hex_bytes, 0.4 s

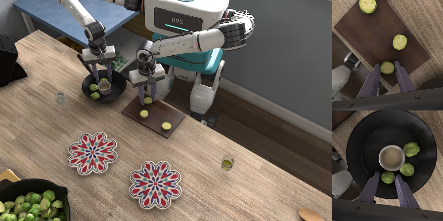R -251 959 957, 0 100 0, -97 0 -22, 43. L -51 948 833, 0 100 0, -92 0 -39, 38. Base. Camera 978, 2 77 63, 100 -3 0

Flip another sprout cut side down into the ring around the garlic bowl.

800800800800800800AA48007FF7F5800800800BA0800800800
